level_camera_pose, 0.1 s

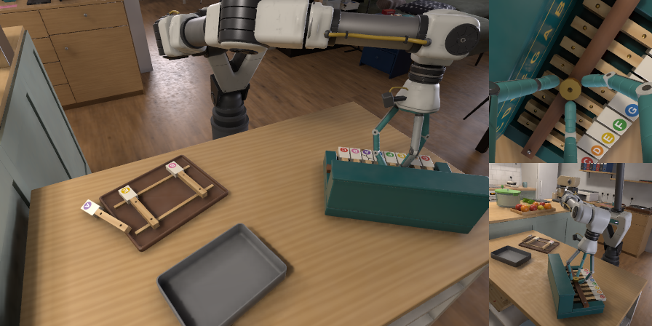R 347 463 523, -4 98 -19, 15 19 97, 33, tips 0 -23 199, 19 12 199, -20 12 199. Base. Camera 536, 0 65 76, 100 0 0
R587616381496598481515519597033t500500500i500500500m500500500 B500500500

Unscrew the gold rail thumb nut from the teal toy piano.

R587616381496598481576515563032t500501500m501499500
